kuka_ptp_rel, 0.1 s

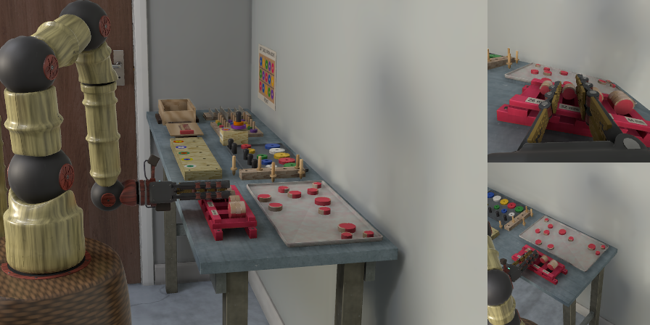R joints -43 -6 69 112 -119 87 -20, 494 107 62, 96 -29 -1, -28 -92 27, 31. Torso joints 81. Base. Camera -275 -1408 600, 47 84 -27, 88 -48 1

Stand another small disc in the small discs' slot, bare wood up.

GRIP(43.1)
